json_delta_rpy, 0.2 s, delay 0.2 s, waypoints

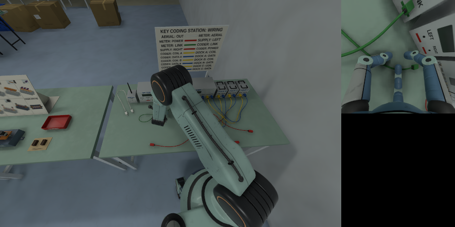R 574 157 22, 73 -16 -66, 13 -92 36, 30, tips 0 -23 146, 20 12 147, -19 11 146. Base. Head -11 56. Camera 39 196 767, 54 -11 -83, -19 -98 0

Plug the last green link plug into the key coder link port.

{"arm": {"position": {"x": 7.2, "y": -20.6, "z": 15.7}, "rotation": {"roll": 0.1, "pitch": 0.4, "yaw": -8.8}, "grip": 0.22, "thumb": {"thumb_x": 0.0, "thumb_y": 0.0, "thumb_z": 0.5}, "index": {"index_x": -0.2, "index_y": -0.2, "index_z": -0.1}, "middle": {"middle_x": -1.8, "middle_y": -0.1, "middle_z": 0.3}}, "base": {"forward": 0.3, "left": -0.1, "turn_left": 0.0}}
